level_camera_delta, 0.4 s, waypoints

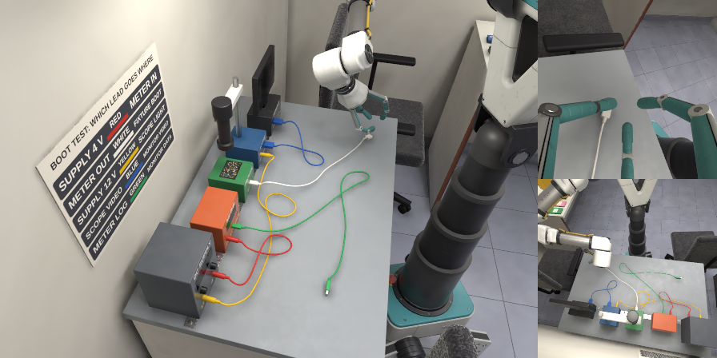R 319 748 979, 57 77 28, 50 -6 -86, 32, tips 0 -23 200, 19 11 199, -20 11 199. Base. Camera 1635, 0 71 70, 100 0 0

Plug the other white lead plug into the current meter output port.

R516537508497464495501t500499500i499500500m500500500 B500500500
